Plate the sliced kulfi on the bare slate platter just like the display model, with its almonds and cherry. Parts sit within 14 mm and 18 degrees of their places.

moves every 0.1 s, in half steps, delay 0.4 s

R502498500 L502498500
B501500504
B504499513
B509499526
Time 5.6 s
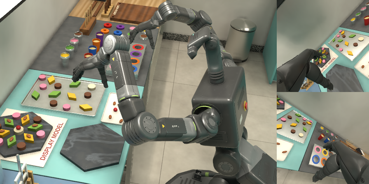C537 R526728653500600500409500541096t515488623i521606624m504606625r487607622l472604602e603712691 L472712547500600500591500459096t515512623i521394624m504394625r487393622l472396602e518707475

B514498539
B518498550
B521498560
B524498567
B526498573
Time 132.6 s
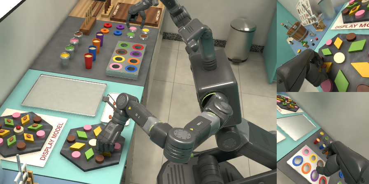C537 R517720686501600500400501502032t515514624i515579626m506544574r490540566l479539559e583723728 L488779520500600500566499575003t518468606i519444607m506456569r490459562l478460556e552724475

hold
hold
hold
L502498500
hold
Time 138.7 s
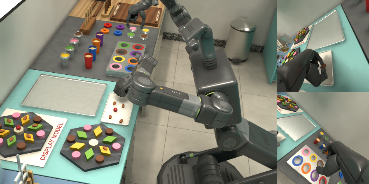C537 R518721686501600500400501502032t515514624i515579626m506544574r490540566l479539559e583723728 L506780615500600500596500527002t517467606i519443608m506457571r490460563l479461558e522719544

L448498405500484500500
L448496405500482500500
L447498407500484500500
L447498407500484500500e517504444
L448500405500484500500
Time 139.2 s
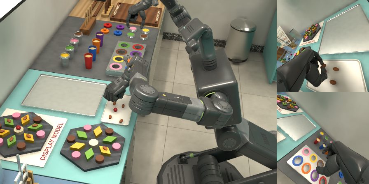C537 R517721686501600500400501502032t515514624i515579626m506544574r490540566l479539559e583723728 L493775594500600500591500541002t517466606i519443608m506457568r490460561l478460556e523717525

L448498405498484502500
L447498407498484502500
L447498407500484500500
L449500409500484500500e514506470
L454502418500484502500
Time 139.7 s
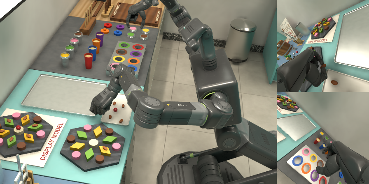C537 R518720686501600500400501502032t515514624i515579626m506544574r490540566l479539559e583723728 L479775570501600501584499554002t517466606i519443608m506457568r490460561l478460556e528719509

L467510439500488502500
L479520461500492500500e499526490
L490518481500496500500
L499512492
hold
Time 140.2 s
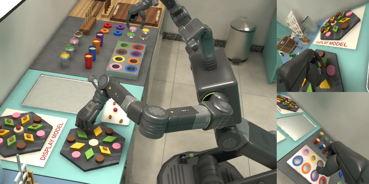C537 R518721686501600500400501502032t515514624i515579626m506544574r490540566l479539559e583723728 L465775547500600500576500565002t517466606i519443608m506457568r490460561l478460556e532721499

hold
hold
hold
hold
L502502500t501498499r500499499
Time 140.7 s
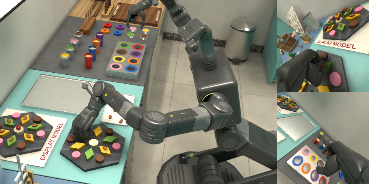C537 R518720686501600500400501502032t515514624i515579626m506544574r490540566l479539559e583723728 L462779541500600500573500568002t517466606i519443608m506457568r490460561l478460556e532725497

L502504500t500499500i500501500r500500499
Lt500501500i500499500r500501500
Lt500502500r500501501
Lt500502500i500498500
L502496498t500503501i500497500
L502482498t500506501i499493500m500500501l500500501
L507466505500502500500t500505500i499492500m500500503r500500502l500500502
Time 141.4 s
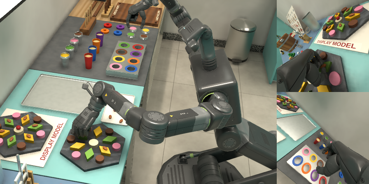C537 R518721686501600500400501502032t515514624i515579626m506544574r490540566l479539559e583723728 L462780542500600500573500568003t518467607i519442608m506457568r491459561l478460556e531725497

L527468530500510500500m500500504l501501503
L547482558500520500500m500500504r500500502
L561494574500528500500m500500503r500500502e497490510
L564496581500532500500i500500499l500500501e497488512
L566498581500532500500r499500502e494488515
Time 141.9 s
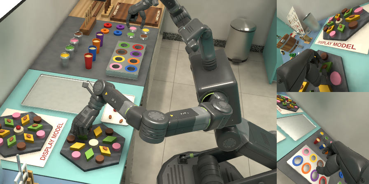C537 R517721686501600500400501502032t515514624i515579626m506544574r490540566l479539559e583723728 L463777542500600500574500568012t518473607i518435608m506457569r491460562l478460556e532724497

L566498581502532500500
L563502576502532500500
L558502570500532498500
L547508556500532498500
L535512541500530500500
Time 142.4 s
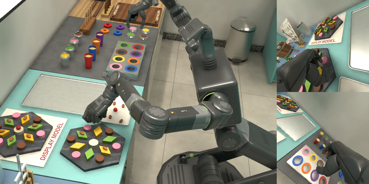C537 R518720686501600500400501502032t515514624i515579626m506544574r490540566l479539559e583723728 L477774561500600500588500548014t518474607i518433608m506457574r490460565l479461559e531721500

L520512521502520500500
L507508505
L500504498
hold
hold
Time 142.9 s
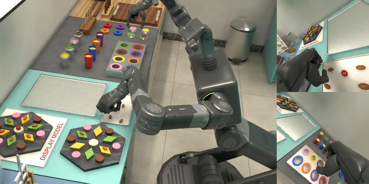C537 R518721686501600500400501502032t515514624i515579626m506544574r490540566l479539559e583723728 L490776577500600500598500522015t518474607i518433607m506457574r490460566l479461559e529721505

hold
L502522498t500495499i500505500e498506504
L502544498
L502548500t500495500
L500534498i501505500
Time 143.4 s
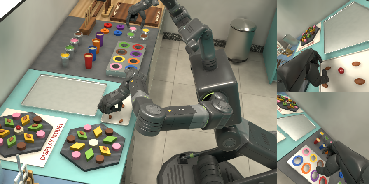C537 R518720686501600500400501502032t515514624i515579626m506544574r490540566l479539559e583723728 L491778578500600500598500519015t518474607i518433607m506457574r490460566l479461559e528722504

L500518498
Lt500499500i501505500
Lt500498500i500504501
L502500498t500497500i500504501
Lt500501500i499500500
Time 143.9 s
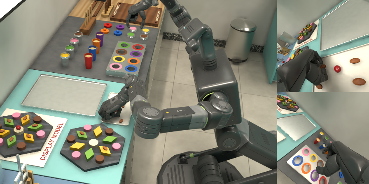C537 R517721686501600500400501502032t515514624i515579626m506544574r490540566l479539559e583723728 L491787578500600500598500519006t518468607i518439607m506457574r490460566l479461559e527726505

L504498499t500499498i500501498m500500499r500499499l500500499
L502480496m500500497r500500497l500500498
L501454494500502500500t500497499i500503499
L493430473500506500500m500500497r500500497l501500497e522464472
L488426450500510500500m500500497
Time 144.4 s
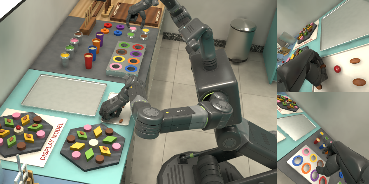C537 R518721686501600500400501502032t515514624i515579626m506544574r490540566l479539559e583723728 L491787578500600500598500519003t517468607i518442608m506457574r490460566l479461559e527726505

L480446421500512500500r500499498
L472472400500512500500
L470492389500512500500e561514417
L470496389500512500500
L470498389500512500500
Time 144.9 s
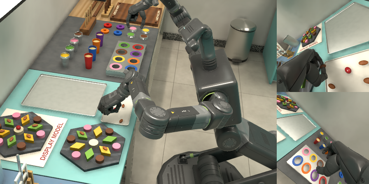C537 R518721686501600500400501502032t515514624i515579626m506544574r490540566l479539559e583723728 L489774572500600500599500514002t517467606i518443608m506457569r490460562l479460556e531721499

L469498391500512500500
L470498389500512502500
L469500391500512502500e554520456
L471502396500512500500e544516467
L474508404500512500500e535514476
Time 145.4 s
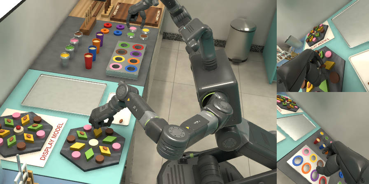C537 R518720686501600500400501502032t515514624i515579626m506544574r490540566l479539559e583723728 L481772544501600500600499503002t517467606i518442608m506457569r490459561l479460556e547725479

L483520429500510502500
L491532461500506502500
L496528483500504500500
L499514496
L502504500
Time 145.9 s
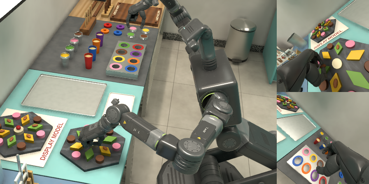C537 R518720686501600500400501502032t515514624i515579626m506544574r490540566l479539559e583723728 L473774517500600500600500492002t517467606i518442608m506457569r490459561l479460556e560730468

hold
hold
hold
hold
hold
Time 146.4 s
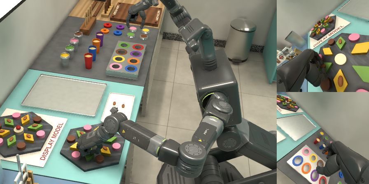C537 R518720686501600500400501502032t515514624i515579626m506544574r490540566l479539559e583723728 L472779514500600500599500490002t517467606i518442608m506457569r490459561l479460556e562732467

L502498502
hold
L502498502
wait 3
L502500500t500499500i500502499
L502504500t500500499i500501500
Lt500501500i500499500
Lt500502500i500498500
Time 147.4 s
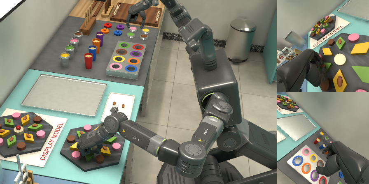C537 R518720686501600500400501502032t515514624i515579626m506544574r490540566l479539559e583723728 L472779514500600500599500490002t517467606i518442608m506457569r490459561l479460556e562732467

Lt500503500i500497499
L502494500t500503500i500497500
L502478500t500506501i499492500m500500502r500500502l500500502
L503462506t500504500m500500504
L516460534m500500504r500500502l500501502
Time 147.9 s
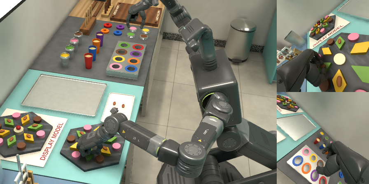C537 R518720686501600500400501502032t515514624i515579626m506544574r490540566l479539559e583723728 L472780515500600500599500490004t517468606i518441608m506457569r490459561l479460556e562733467

L530470568m500500503r500500502l500500502
L537482591m500500502r500500502e473478519
L540492600498498500500r500500502l500500502
L542498600
L542498600r500500501
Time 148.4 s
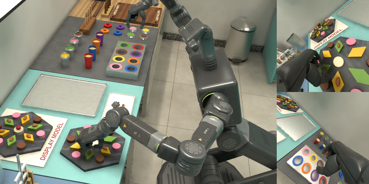C537 R518720686501600500400501502032t515514624i515579626m506544574r490540566l479539559e583723728 L474774519500600500599500490014t517474606i517433608m506457572r490460563l479461558e561731467

L542498602
L544498602e447478550
L542498602e447474556
L542498602502498500500e446474562
L542498600
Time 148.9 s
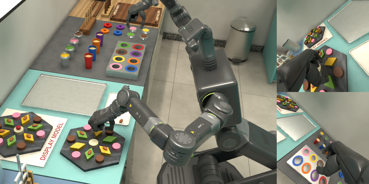C537 R518720686501600500400501502032t515514624i515579626m506544574r490540566l479539559e583723728 L484772545500600499600500491014t517474606i517433608m506457574r490460566l478461560e552727474

L542498600
L542496602
L542498598e452484593
L540502596e460480596
L536508585
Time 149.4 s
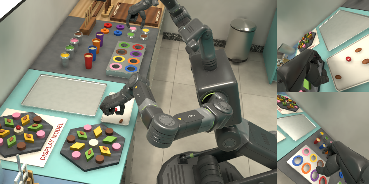C537 R518721686501600500400501502032t515514624i515579626m506544574r490540566l479539559e583723728 L494772571500600500600500492014t517474606i517433608m506457574r490460566l478461560e538721489

L528516564500498500500
L521528541
L510522519
L503512504
hold
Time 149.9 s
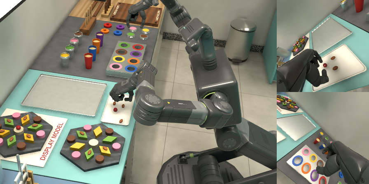C537 R518720686501600500400501502032t515514624i515579626m506544574r490540566l479539559e583723728 L504774596500600500600500492014t517474606i517433608m506457574r490460566l478461560e527716512

L502500498
hold
hold
hold
hold
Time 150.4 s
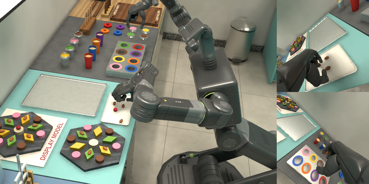C537 R518720686501600500400501502032t515514624i515579626m506544574r490540566l479539559e583723728 L506778600500600500600500493014t517474606i517433608m506457574r490460566l478461560e524719519

hold
L501498496
hold
L502498496
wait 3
L502520498t500495500i500505500
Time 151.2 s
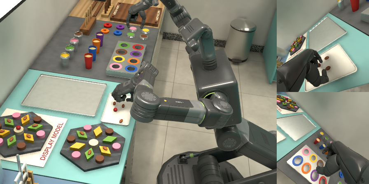C537 R518721686501600500400501502032t515514624i515579626m506544574r490540566l479539559e583723728 L506778599500600500600500492014t517474606i517433608m506457574r490460566l478461560e524719519

L502542498
L502548498i500505500
L500534500t500498500i501505500
L502518498i501505500
L502506498t500498500i501505500
L502500496500502500500t500497500i500505500
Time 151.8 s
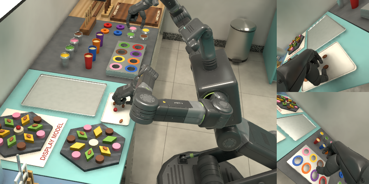C537 R518721686501600500400501502032t515514624i515579626m506544574r490540566l479539559e583723728 L506784599500600500600500492008t517470606i518437608m506457574r490460566l478461560e523722519

Lt500496500i500505500
Lt500500499i500501499
L502498498t500499499i500501499m500500498r500500498l501500498
L502482498m500500497r500500497e502486498
L501460496t500497499i500503500m500500497l501500497e507472495
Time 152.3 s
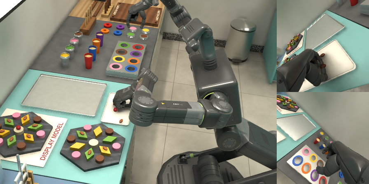C537 R518720686501600500400501502032t515514624i515579626m506544574r490540566l479539559e583723728 L506787600500600500600500492003t517467607i518443608m506457574r490460566l478461560e523725519

L492436483500502500500m500500497r500500497e515464478
L484428464500504500500l500499498e522468456
L471444440500506500500i501503498m500500498r500499498e529480433
L462468421500506500500
L453484409500504500500
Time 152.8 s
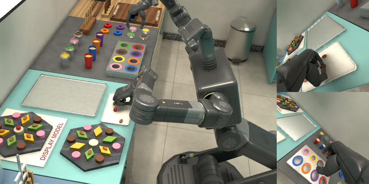C537 R517721686501600500400501502032t515514624i515579626m506544574r490540566l479539559e583723728 L505782599500600500600500491002t517467606i518443608m507457571r490460563l479461557e523722519

L453494405502506500500
L453500407500506500500
L453498407500506500500e545518429
L453498407500504500500e546512437
L453498407500504502500
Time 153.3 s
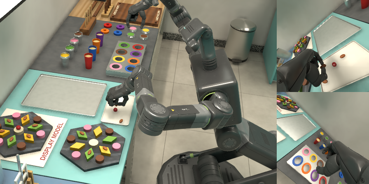C537 R518720686501600500400501502032t515514624i515579626m506544574r490540566l479539559e583723728 L496772581500600500599500487002t517466606i519443608m507457569r490459561l479460556e531719501

L457504412500506502500
L460512420500506500500
L473522446500504500500
L486530470
L496526487
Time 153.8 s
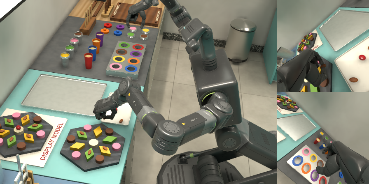C537 R518720686501600500400501502032t515514624i515579626m506544574r490540566l479539559e583723728 L483772558500600500598500482002t517466606i519443608m507457569r490459561l479460556e542724483

L501514496
hold
hold
hold
hold
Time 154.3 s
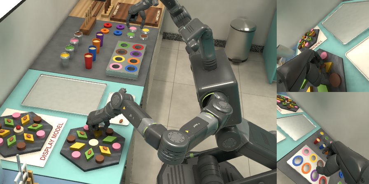C537 R518721686501600500400501502032t515514624i515579626m506544574r490540566l479539559e583723728 L478779548500600500598500479002t517466606i519443608m507457569r490459561l479460556e548729477

hold
L502498500
hold
L502498500
L502498500
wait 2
L502502498t500499500i500501499
L502504498t500500499i500501500
Lt500501500i500499500
Lt500502500i500498500
Lt500503500i500497499
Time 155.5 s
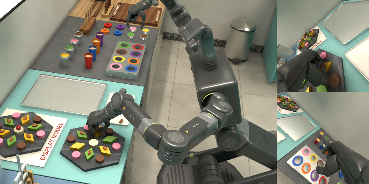C537 R518720686501600500400501502032t515514624i515579626m506544574r490540566l479539559e583723728 L478779548500600500598500480002t517466606i519443608m507457569r490459561l479460556e547729477

L502496500t500504501i500497500
L502480500t500507501i499492500m500500502r500500502l500500501
L503462506500502500500t500504500m500500504l500500502e497480506
L511458538m500500504e483474520
L523470571500504500500i499498500m500500503r500500502l500500502e467476536
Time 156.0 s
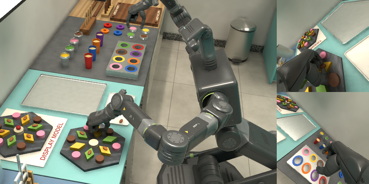C537 R518720686501600500400501502032t515514624i515579626m506544574r490540566l479539559e583723728 L478780548500600500598500479005t517469607i519441608m507457569r490459561l479460556e547730477

L530482595500504500500m500500502r500500502e455480551
L532494601500504500500e450482560
L533496607500506500500r500501502e449482568
L533500605500506500500l501501501e451486572
L533496605e454484577
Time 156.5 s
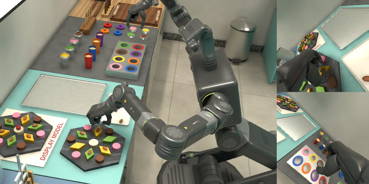C537 R518720686501600500400501502032t515514624i515579626m506544574r490540566l479539559e583723728 L480773555500600500598500478014t517474607i518433608m507457573r490459563l478460558e544725481

L534500601500504500500e458488579
L532500601502506500500e461494584
L531506593502506500500e468496581
L524518568500504500500
L515524542500504500500
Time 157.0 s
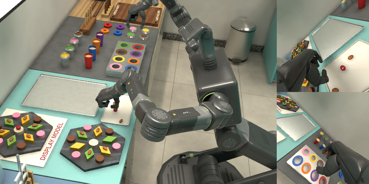C537 R518721686501600500400501502032t515514624i515579626m506544574r490540566l479539559e583723728 L488773582500600500597500474014t517474607i517433608m507457574r490460566l479461559e532721499

L508524519
L503514504
hold
hold
hold
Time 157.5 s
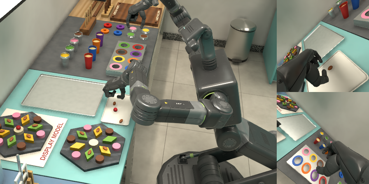C537 R518721686501600500400501502032t515514624i515579626m506544574r490540566l479539559e583723728 L495776603500600499595499470014t517474607i517433608m507457574r490460566l479461559e524720516

hold
hold
L501498496
hold
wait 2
L502520498t500495500i500505500
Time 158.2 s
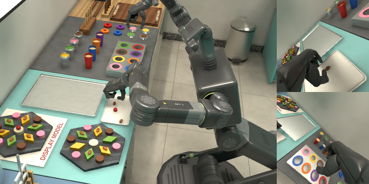C537 R518720686501600500400501502032t515514624i515579626m506544574r490540566l479539559e583723728 L495778604501600500595499469014t517474607i517433608m507457574r490460566l479461559e524722517

L502542498
L502548498i501505500
L500536498t500498500i501505500
L500516498i501505500
L502504498t500498500i500505500
Lt500497500i500505500
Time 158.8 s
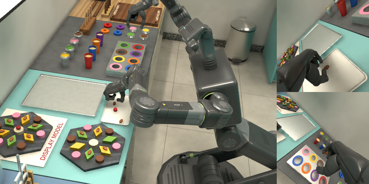C537 R518720686501600500400501502032t515514624i515579626m506544574r490540566l479539559e583723728 L495782604501600500595499469009t517471607i517436608m507457574r490460566l479461559e523724517

Lt500496500i500505500
Lt500500499i500501499
L502498496500502500500t501499498i501501498m500500498r500500498l500500498
L502482496m500500497r500500497e504482501
L501458494500504500500t501497499i501503500m500500497l500500497e507472495
